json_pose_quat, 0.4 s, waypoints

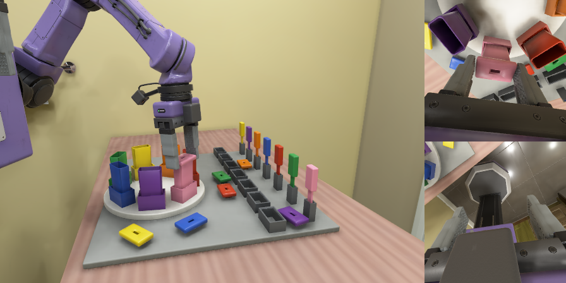R 335 -130 1177, 0 0 -100, 0 -100 0, 94. L 506 137 988, 7 -2 -100, 39 92 1, 60. Base. Camera 646 -385 1174, -14 95 -27, 99 14 -1
{"right": {"position": [0.335, -0.130, 1.177], "rotation": [0.000, -1.000, 0.000, 0.000], "gripper": 0.094}, "left": {"position": [0.506, 0.137, 0.988], "rotation": [0.037, 0.198, 0.980, -0.004], "gripper": 0.060}, "base": [0.000, 0.000, 0.000]}

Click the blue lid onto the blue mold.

{"right": {"position": [0.334, -0.130, 1.177]}, "left": {"position": [0.513, 0.119, 1.034], "rotation": [0.000, 0.233, 0.972, 0.004]}}
